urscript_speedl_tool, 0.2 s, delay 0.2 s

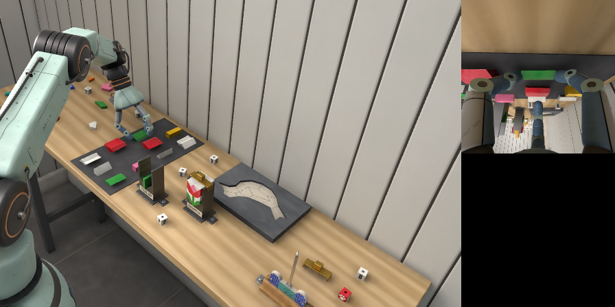R -222 793 1114, 38 87 -33, 89 -25 37, 62, tips 0 -36 147, 31 19 147, -38 22 147. Base. Camera 820, 5 61 79, 100 -8 0

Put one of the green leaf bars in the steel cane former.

speedl(in_tool([0.000, 0.000, 0.000, 0.00, 0.00, 0.00]), a=5)
rq_move(172)
set_thumb([0.000, 0.000, 0.000])
set_index([0.003, -0.006, 0.001])
set_middle([0.000, 0.000, 0.000])
set_base([0.000, 0.000, 0.00])
